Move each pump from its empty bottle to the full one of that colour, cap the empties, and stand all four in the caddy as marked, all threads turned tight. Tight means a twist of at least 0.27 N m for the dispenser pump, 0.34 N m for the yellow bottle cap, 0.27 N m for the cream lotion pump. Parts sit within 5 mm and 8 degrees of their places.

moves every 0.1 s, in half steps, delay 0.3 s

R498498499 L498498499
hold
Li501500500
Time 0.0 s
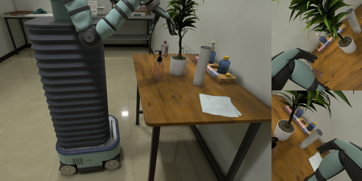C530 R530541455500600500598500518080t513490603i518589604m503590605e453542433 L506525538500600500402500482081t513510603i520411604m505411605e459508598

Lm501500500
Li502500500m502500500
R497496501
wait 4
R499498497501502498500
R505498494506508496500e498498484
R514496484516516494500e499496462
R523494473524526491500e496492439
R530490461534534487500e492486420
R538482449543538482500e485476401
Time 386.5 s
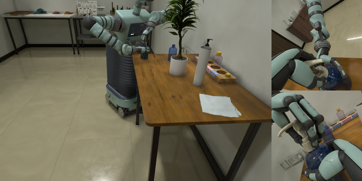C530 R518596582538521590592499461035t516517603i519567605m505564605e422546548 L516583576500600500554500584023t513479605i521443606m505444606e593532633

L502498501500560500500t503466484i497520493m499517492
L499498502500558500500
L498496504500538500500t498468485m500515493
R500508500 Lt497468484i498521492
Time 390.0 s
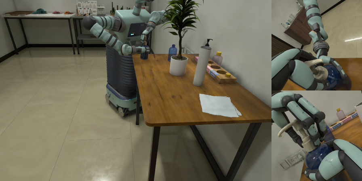C530 R518596582538521590592499461035t516517603i519568605m504563605e421546548 L516583577500600500559500581037t513485605i519436606m506436605e593532633

R502504501t500523494i499488500m500492498 Lt500494500i501507500m500506500
R502500501t501500500i500499500m500499500 L500498500t500489500i501512500m500512500
R499498502t500499500i500501500m500501500 Lt500488500i500512500m500512500
R499496502i500501500m500502500 L499496502t500494499i499504499m499503499
Rt500501500i500501500m500502500 Lt501484494i498507496m499506496
R498496504t500499500i500502500m500502500 Lt503473489i498512495m499511494
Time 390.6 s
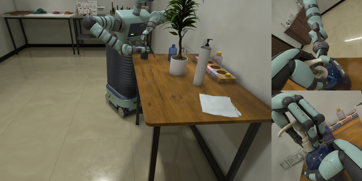C530 R518596581538521590592499461040t516514603i519569605m505564605e421545548 L516583576500600500559500581024t513479605i521443606m506443606e593532633

Rt499491501i499508500m499509499 Lt503472489i498514495m500512494
Rt498483501i498515500m499515500 Lt503472489i498516495m500513494
Rt497480500i498516499m499517500 L500490504
R500498500t498487500 L500484504
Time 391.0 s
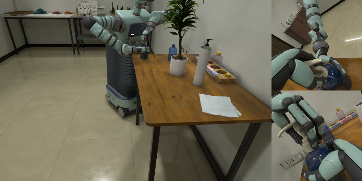C530 R517596581538521590592500461044t516512603i519572605m505567605e421545548 L516583576500600500559500581021t513477604i520443605m505444605e593532633

R492498483t499495500i500502500 L499470502
R484498462 L499460502
R476498446i500498501 L501462503
R473498438i500497501 L501470503
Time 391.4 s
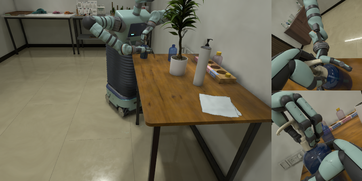C530 R517596581538521590592500461080t513492604i518589604m504585605e420545549 L516581576500600500559500581021t513477604i521444605m506444605e593530634

R474498440 L501482503
R478498446e503494497
R486498467
hold
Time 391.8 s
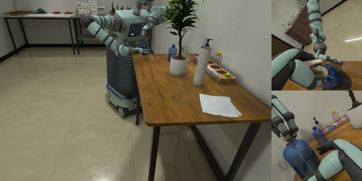C530 R512596568538521590592500461080t513493604i518586605m504586605e418543550 L516574576500600500559500581021t512477604i521444605m506444605e593527635

hold
L498496504
hold
hold
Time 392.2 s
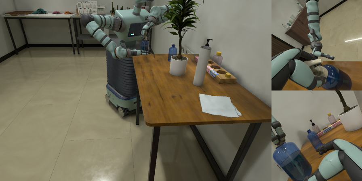C530 R509596562538521590592500461079t513493604i518584606m504586605e418542550 L516574576500600500559500581021t512477604i521444605m506444605e593526635

hold
R503498503
hold
hold
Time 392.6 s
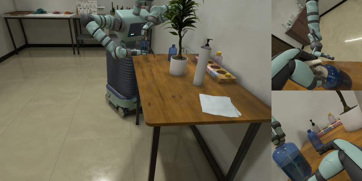C530 R509596562538521590592500461079t513493604i518584606m504586605e418542550 L516574576500600500559500581021t512477604i521444605m506444605e592526635

hold
hold
L521494487500490500500
L542494470500480500500
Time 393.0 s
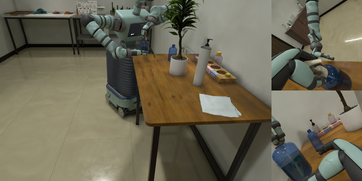C530 R510596562538521590592500461079t513493604i518584606m504586605e418542550 L516574576500600500559500581021t512477604i521444605m506444605e592526635

L557492460498474499500
L568490451498468499500
L575490446500464500500
L579490441500462500500
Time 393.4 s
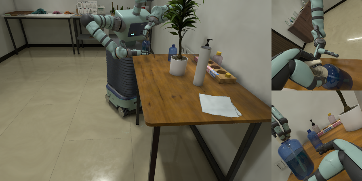C530 R510596562538521590592500461079t513493604i518584606m504586605e418542550 L522574572500600500550500586021t512477604i521444605m506444605e594526636

L580490439498462499500
L581490442499462497500
L586490449499462497500e492500492
R503496503 L591488457498462499500e495498496
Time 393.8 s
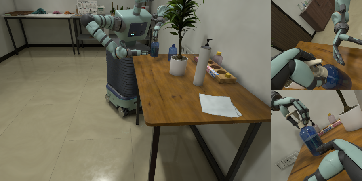C530 R510596562538521590592500461079t513493604i518584606m504586605e418542550 L539573558499600500525500597021t512477604i521444605m506444605e594526637

R523496502500502500500 L597488473498462499500
R547494499500504500500 L601488490498460499500
R565496496500506500500 L601488504498460499500
R579496496500508500500 L602488512499462497500
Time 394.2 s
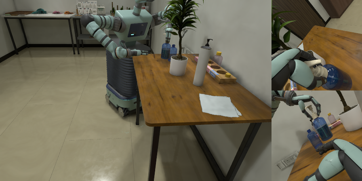C530 R510596562538521590592500461079t513493604i518584606m504586605e419543549 L559571547500600501496499600021t512477604i521444605m506444605e594526637

R588496495500510500500e568512475 L596490515499464497500
R593496493500512500500 L590490514500466500500
R592496495498512499500 L581490514500470500500
R585498496497510501500 L573492513501472498500t505472488m499513495
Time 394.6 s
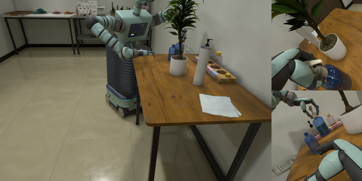C530 R526596560542520588590500457079t513493604i518584606m504586605e431545544 L581570547500600500467500594021t512477604i521444605m506444605e598525642

R577498495499510502500 L563490511499476497500
R570496496500508500500 L552492510498480499500
R560496498500508500500 L542494510500482500500
R551496499498508499500 L533494508500486500500
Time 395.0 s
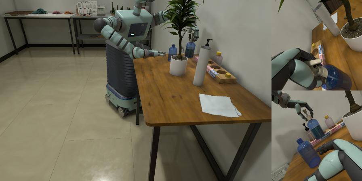C530 R546596558548521585587500451079t513493604i518584606m504586605e445549541 L599569549500600500446500584020t513477604i521444605m506444605e600525644

R540496498498506499500 L517494506
R531496499500504500500
R518496499
R505496502
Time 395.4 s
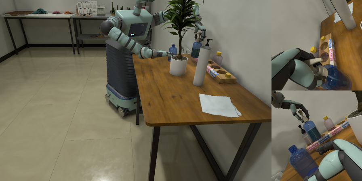C530 R559596557552521583585500447079t513493604i518584606m504586605e454552541 L608569551500600500436500577020t514477604i521444605m505444605e600525644

hold
R498496504500502500500
hold
hold
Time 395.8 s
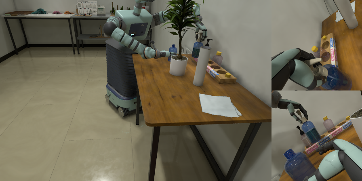C530 R562596557553521582584500446079t513493604i518584606m504586605e456552541 L608568551500600500436500577020t514477604i521444605m505444605e601525644

hold
R499498502 Lt502473489
L498494504
hold
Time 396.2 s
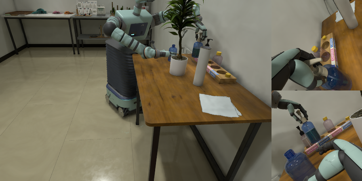C530 R562596557553521582584500445079t513493604i518584606m504586605e456553541 L608568551500600500437500577020t514477604i521444605m505444605e600525644

L498494504
hold
hold
L498494504500498500500
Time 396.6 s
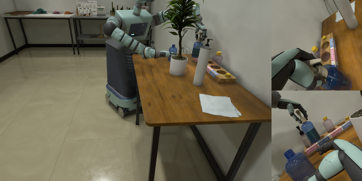C530 R563596557553521582584500445079t513493604i518584606m504586605e456553541 L608568551500600500437500577020t512477604i521444605m505444605e600525645

L499494506 B500500499
L503496508e499500497 B500500498
L505496509e497500497 B500500497
L507494510500498500500 B499501496
L509496510 B499501494
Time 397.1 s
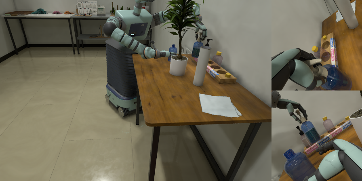C530 R562596557553521582584500445079t513493604i518584606m504586605e455553541 L608568551500600500436500577020t512477604i521444605m505444605e600524645

L511496514500498500500 B499501493
L511496514500496500500 B499501493
L512494516500496500500 B499501492
L515494520500496500500 B499501490
